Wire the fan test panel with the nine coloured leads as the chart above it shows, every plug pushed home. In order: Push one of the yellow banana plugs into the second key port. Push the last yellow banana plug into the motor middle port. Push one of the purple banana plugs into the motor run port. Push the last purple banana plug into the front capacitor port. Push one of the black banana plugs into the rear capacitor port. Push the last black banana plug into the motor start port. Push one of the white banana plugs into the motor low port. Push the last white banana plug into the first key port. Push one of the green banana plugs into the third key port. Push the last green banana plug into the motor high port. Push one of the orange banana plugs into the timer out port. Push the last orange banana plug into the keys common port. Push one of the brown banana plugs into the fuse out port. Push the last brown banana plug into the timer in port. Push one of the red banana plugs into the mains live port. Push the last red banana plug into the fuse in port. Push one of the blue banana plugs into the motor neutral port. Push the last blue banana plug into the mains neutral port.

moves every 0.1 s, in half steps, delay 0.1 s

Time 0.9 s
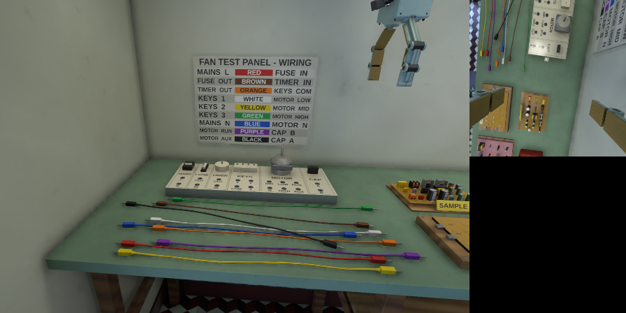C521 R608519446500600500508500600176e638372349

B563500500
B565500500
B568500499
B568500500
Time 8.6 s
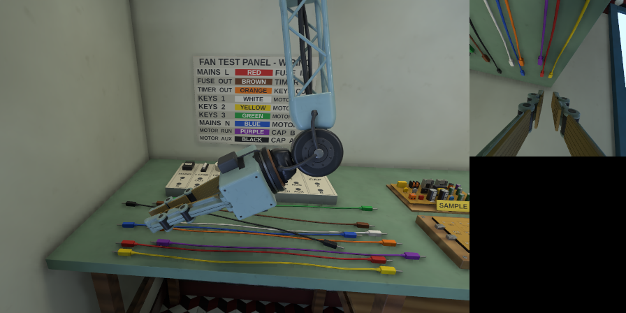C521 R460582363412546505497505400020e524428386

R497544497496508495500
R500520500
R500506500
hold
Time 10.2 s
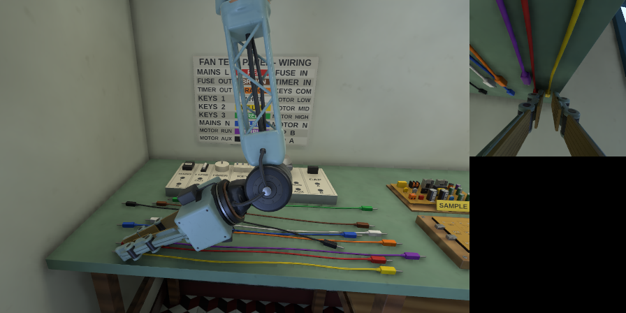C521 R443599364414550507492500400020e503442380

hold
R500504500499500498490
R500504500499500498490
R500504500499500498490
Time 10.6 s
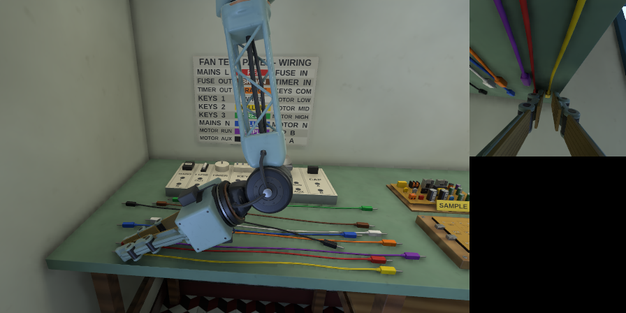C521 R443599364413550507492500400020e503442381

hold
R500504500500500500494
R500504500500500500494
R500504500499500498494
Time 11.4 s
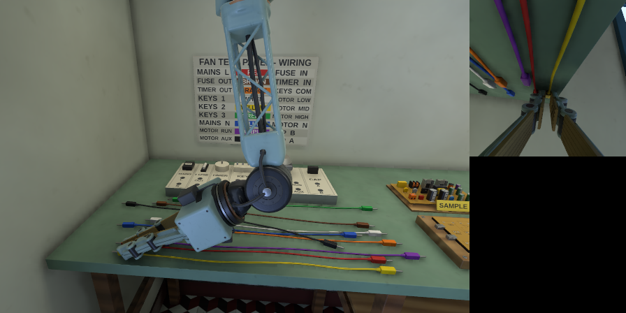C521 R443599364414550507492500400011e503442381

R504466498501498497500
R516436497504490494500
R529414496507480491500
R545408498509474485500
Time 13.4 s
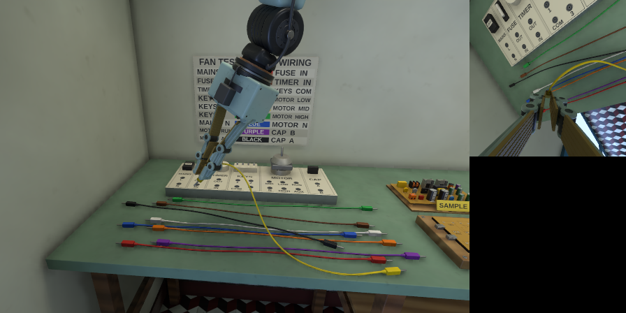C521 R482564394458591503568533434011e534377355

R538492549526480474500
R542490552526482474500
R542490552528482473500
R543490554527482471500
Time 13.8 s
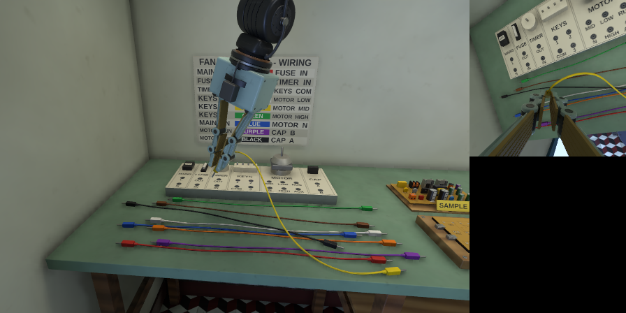C521 R490563404473595514582531451011e533373351

R543490554527482471500
R546490556527482471500
R548490560528482473500
R552502560527482471500
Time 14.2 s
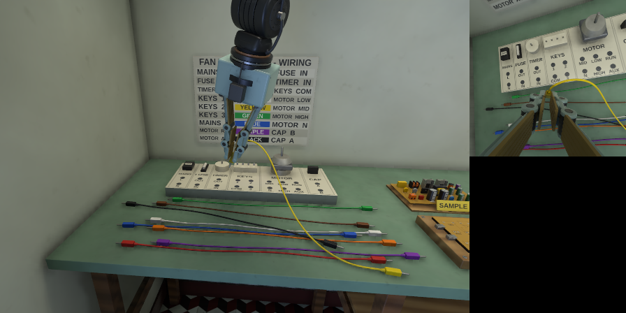C521 R499560416486595529592523468011e532372348

R547508573528482473500
R547540565525482472500
R539560561522480471500
R522582547517484478500
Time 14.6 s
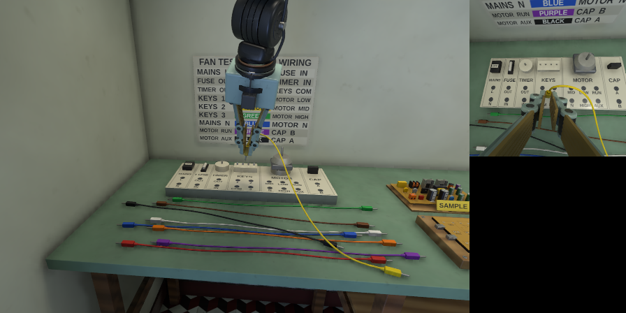C521 R509563428498590543598510484011e530377353

R512590532512490486500
R503572518
R500548511504498498500
R499524503
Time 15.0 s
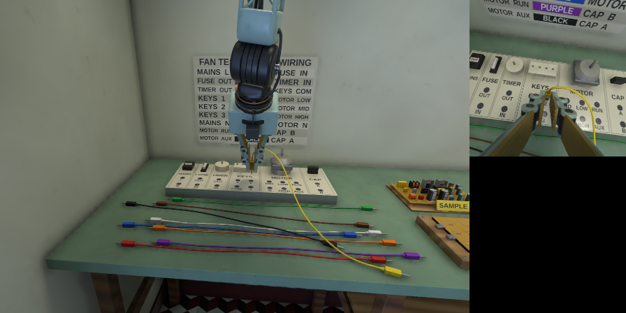C521 R513579436504587550600500492011e524393364

R501510502
hold
hold
hold
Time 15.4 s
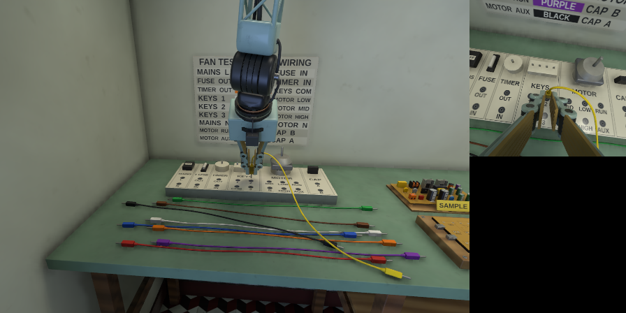C521 R513582437504586550600500493011e523395366

hold
hold
hold
hold
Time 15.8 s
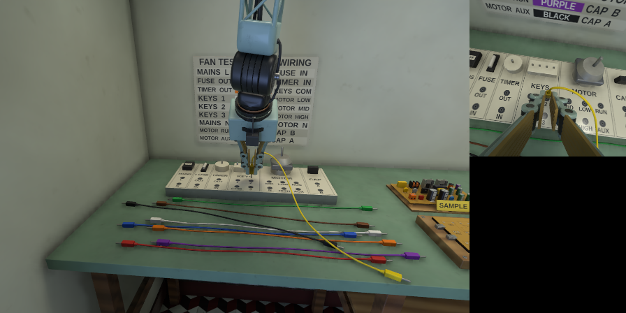C521 R513582437504586550600500493011e523395366

R499506498
R499512498
R498516501
R498514501
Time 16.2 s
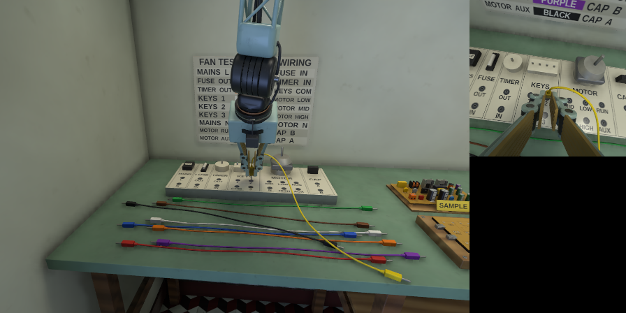C521 R513584436504586550600500492011e523396367

R500514500
R500512500
R500510500
hold
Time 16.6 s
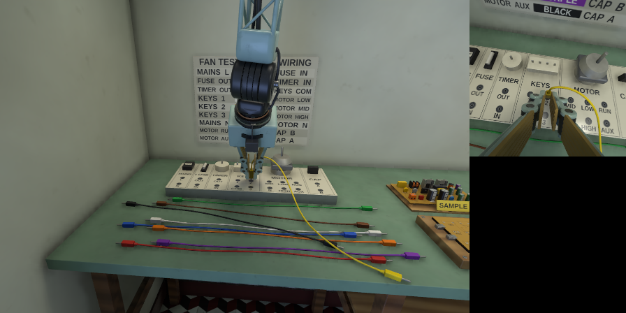C521 R513586436504586551600500492011e522399368

hold
hold
R500508500
R500514500
R501520502
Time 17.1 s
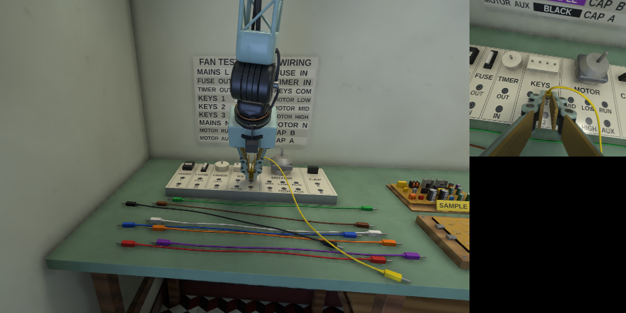C521 R513587436504586550600500492011e522399368

R501524502
R500528504
R500524504
hold
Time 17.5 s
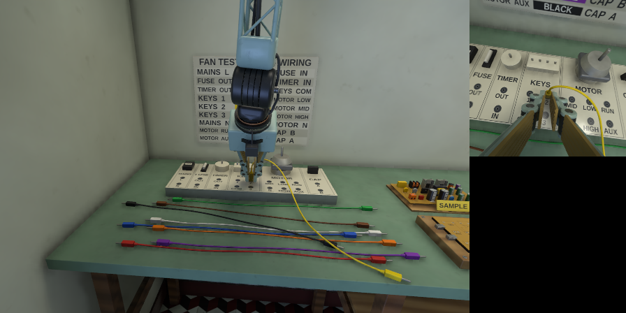C521 R513589436504585552600500493011e521402370

hold
hold
R502522504
R501514502
R501508502
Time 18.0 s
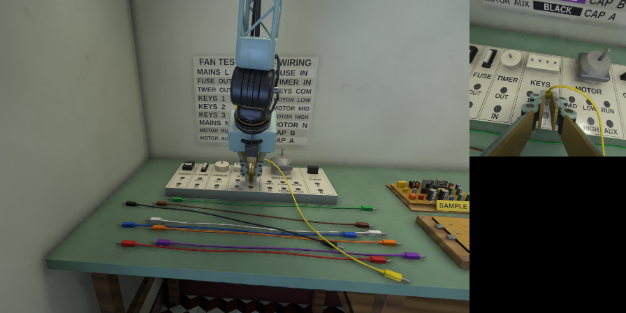C521 R513589436504585552600500492011e521402370

R500504500
R500502500
hold
hold
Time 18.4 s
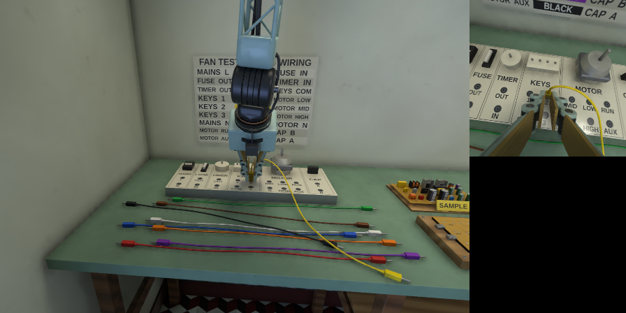C521 R513589437504586551600500493011e521401369

R500502500498500501510
R500502500498500501509
hold
hold
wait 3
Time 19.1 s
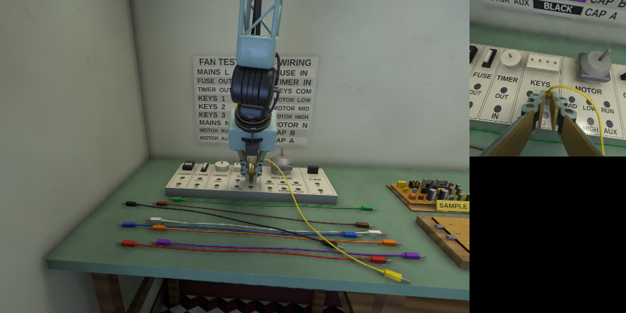C521 R513589437504586551600500493012e521401369

R500500500
R500490496500500500500
R499478487
R497456473
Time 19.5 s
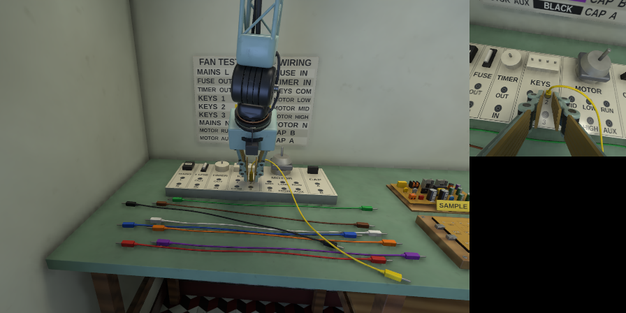C521 R512588436504586550600500493020e521400369

R498432460
R496412450494494502500
R497406442485486506500
R511420434475480508500
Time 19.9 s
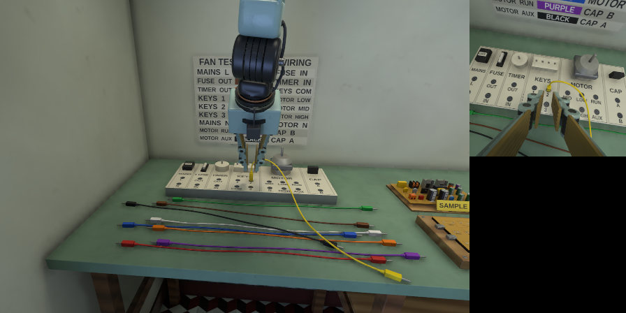C521 R512573427501587549600501495020e523388360

R530444424468478507500
R541474424467478503500
R544496435468482501500
R543508442470484500500
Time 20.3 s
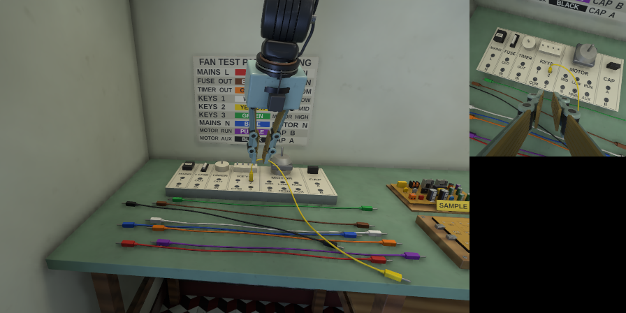C521 R518563412492595531599505510020e537372351

R547516443468484496500
R551520437467482495500
R556522432463478490500
R557520436463476490500
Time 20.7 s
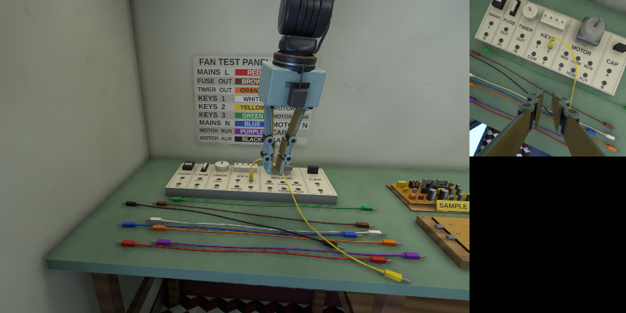C521 R527565400492599510598505521020e545370352

R548516445466478486500
R546516445468478486500
R543516449469476483500
R541514450471476482500
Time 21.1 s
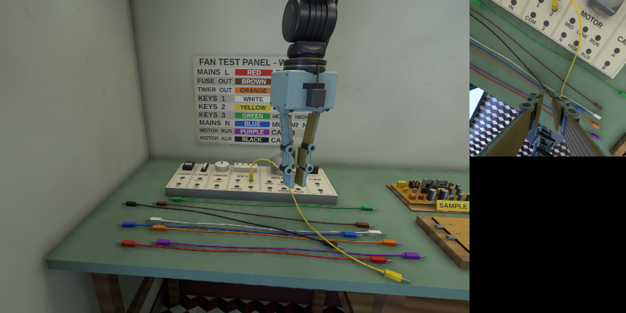C521 R537568389501599488593504535020e549374357

R539514453472476480500
R539514453472476480500
R537514456473476477500
R538514457473476477500
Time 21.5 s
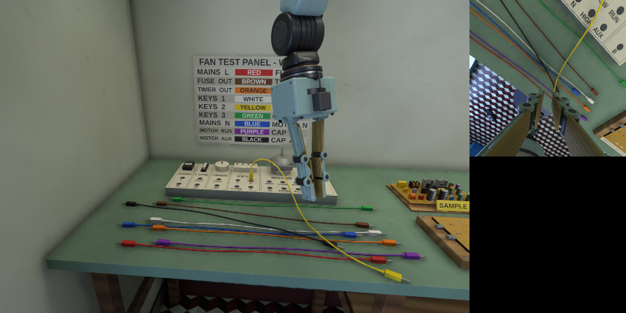C521 R545571379516594471586501550020e545380362

R536514456474476476500
R535516459474476476500
R532520462476476475500
R531524465476476475500
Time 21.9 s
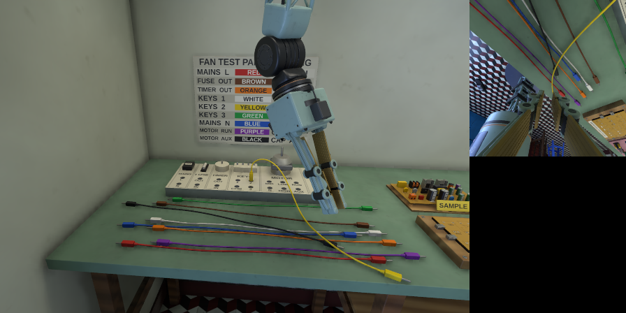C521 R553574370536584459577498564020e537390368

R529528466476476474500
R526534469476476474500
R521540473476476475500
R519544479478474475500
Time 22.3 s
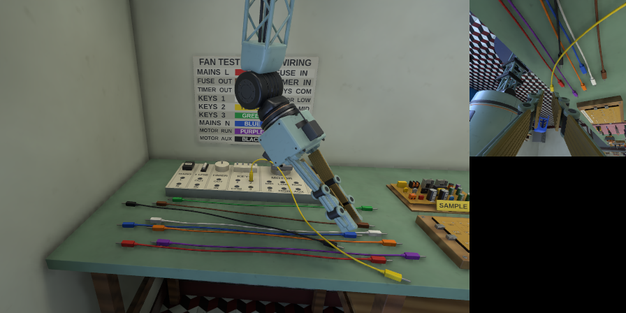C521 R559580364556569454565498576020e526405374

R515550485481474476500
R510556489481474476500
R507550495486480482500
R501542497
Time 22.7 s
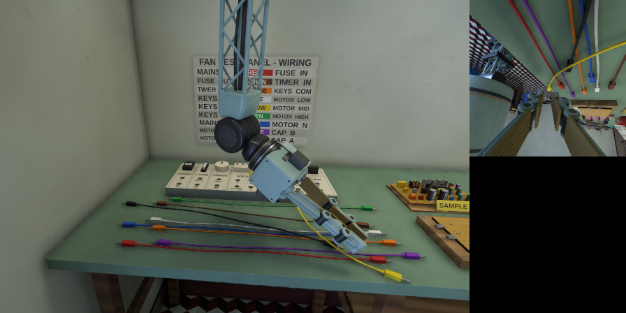C521 R562590361574552456551500586020e511427379

R502524499
hold
hold
hold
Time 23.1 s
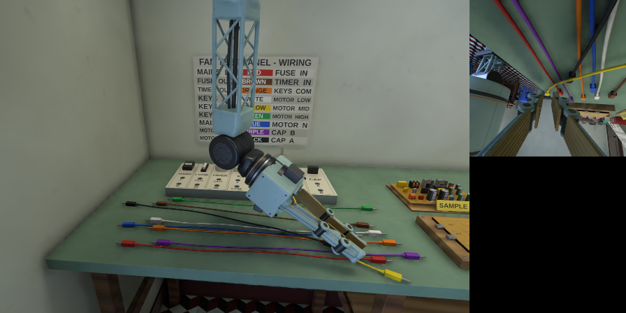C521 R562594361576549457549500587020e507436381

R514500492
R530500483
R547500473500502500500
R555502470500504500500
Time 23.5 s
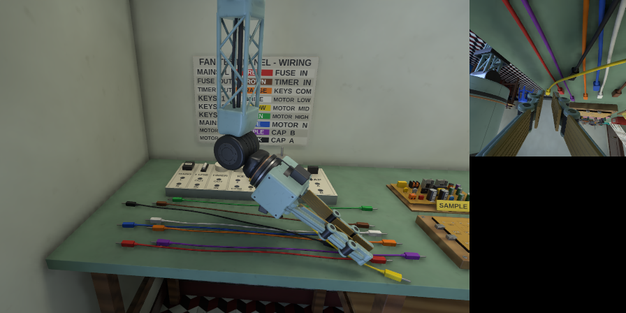C521 R566594358576550458549500587020e508435381

R553510471
R541520478500502500500
R523522488
R509520496
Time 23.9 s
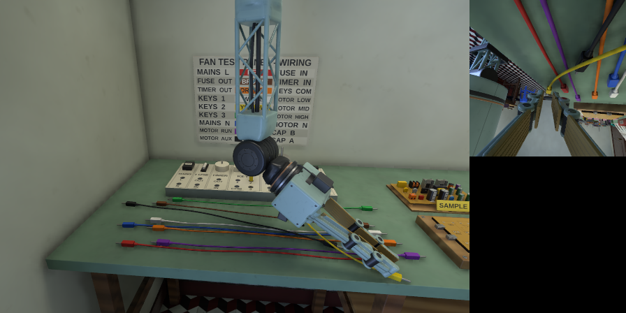C521 R576597353575550456551500586020e515436385

R500514500
R498508501
R500504500
hold
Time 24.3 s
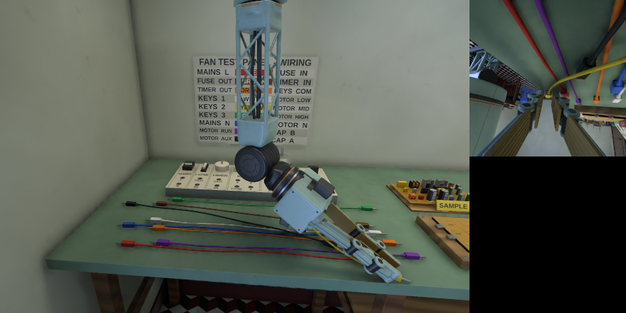C521 R576599353575549456551500586020e515440386

R500504500501500502490
R500504500501500502490
R500504500501500502490
R500504500500500500487
hold
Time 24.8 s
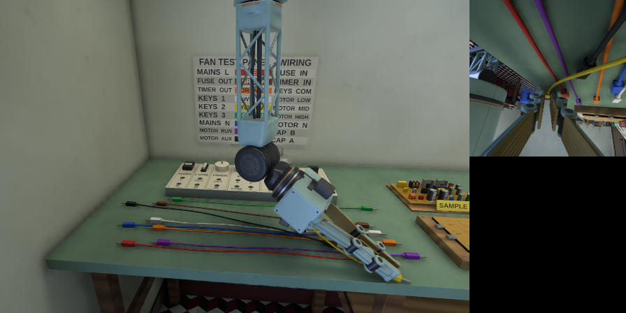C521 R576599353575550456551500586012e515439386

hold
R500502500501500502500
hold
hold
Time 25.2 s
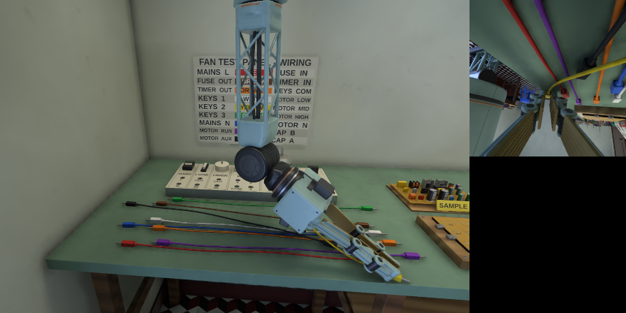C521 R576599353575549456551500586011e515440386

hold
R499484503
R497464503501502502500
R488440507507508510500
